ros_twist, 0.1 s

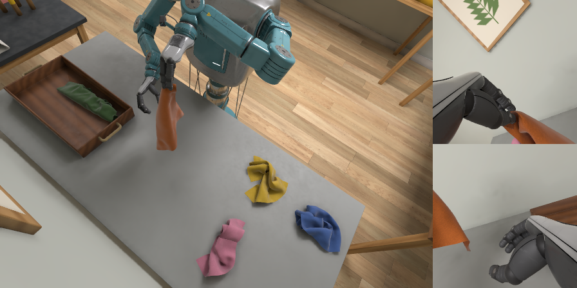R 500 -19 938, 29 81 -50, 94 -34 0, 36, tips 15 21 124, 21 72 125, 4 72 125. L 561 143 1261, 44 17 -88, -82 -34 -47, 0, tips 14 -37 125, 22 -50 126, 3 -50 126. Base. Camera 895 493 1792, -44 -20 -87, -59 79 12

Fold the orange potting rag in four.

right_twist: {linear: {x: 0.000, y: 0.000, z: 0.000}, angular: {x: 0.00, y: 0.00, z: 0.00}}
right_gripper: {position: 0.036}
right_thumb: {thumb_x: 0.000, thumb_y: 0.000, thumb_z: 0.000}
right_index: {index_x: 0.000, index_y: 0.000, index_z: 0.000}
right_middle: {middle_x: 0.000, middle_y: 0.000, middle_z: 0.000}
left_twist: {linear: {x: 0.010, y: 0.000, z: 0.002}, angular: {x: 0.00, y: 0.00, z: -0.38}}
left_gripper: {position: 0.000}
left_thumb: {thumb_x: 0.000, thumb_y: 0.000, thumb_z: 0.000}
left_index: {index_x: 0.000, index_y: 0.000, index_z: 0.000}
left_middle: {middle_x: 0.000, middle_y: 0.000, middle_z: 0.000}
cmd_vel: {linear: {x: 0.000, y: 0.000}, angular: {z: 0.00}}
